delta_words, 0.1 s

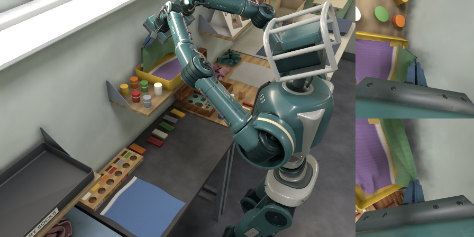R -32 646 1404, -52 79 33, -68 -61 41, 2. L -127 648 1248, -52 79 31, -68 -61 42, 2. Base. Camera 1958, 0 65 76, 100 0 0

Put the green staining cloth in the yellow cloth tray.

R left 2 down 3 away 2 tipaway 0 close 2 L left 3 down 3 away 2 close 2 B500500500
